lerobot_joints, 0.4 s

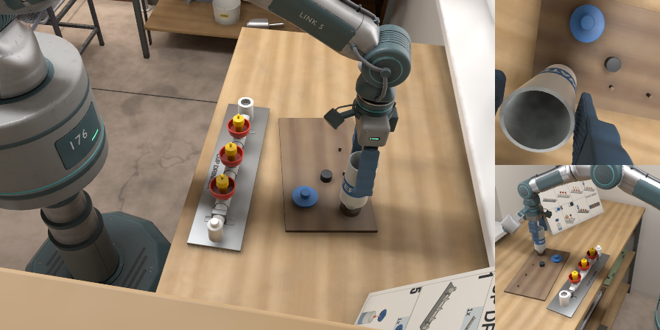R joints -6 65 51 0 63 -9, 769 78 124, 0 0 -100, -26 97 0, 73. Torso joints 266. Base. Camera 763 -561 795, -22 62 -75, 94 33 0
{"j1.pos": -6.1, "j2.pos": 65.1, "j3.pos": 51.4, "j4.pos": -0.2, "j5.pos": 63.1, "j6.pos": -8.9, "grip.pos": 81, "t1.pos": 266.3, "forward.pos": 0.0, "left.pos": 0.0, "turn_left.pos": 0.0}

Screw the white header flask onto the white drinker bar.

{"j1.pos": -6.1, "j2.pos": 64.8, "j3.pos": 51.9, "j4.pos": -0.4, "j5.pos": 62.7, "j6.pos": -9.1, "grip.pos": 57, "t1.pos": 266.3, "forward.pos": 0.2, "left.pos": 0.0, "turn_left.pos": 0.0}
